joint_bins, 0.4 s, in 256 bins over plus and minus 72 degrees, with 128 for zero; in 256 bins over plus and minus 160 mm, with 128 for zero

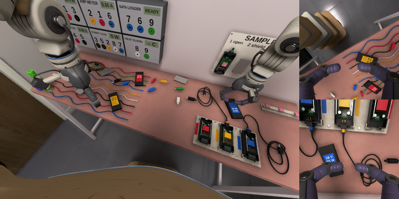R joints 108 32 -120 87 -69 16 64, 442 -301 85, 1 2 -100, 17 98 2, 21, tips 0 -19 130, 0 18 130. L joints 134 36 -111 132 -70 30 56, 289 231 206, 0 0 -100, 64 77 0, 32, tips 0 25 130, 0 -24 131. Torso joints 602. Base. Head 9 54. Camera 89 8 525, 58 9 -81, 15 -99 0

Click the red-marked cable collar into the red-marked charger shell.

128 128 128 128 128 128 128 43 128 128 128 128 128 128 128 128 128 128 128 128 128 64 128 128 128 128 128 128 128 146 187 134 128 128
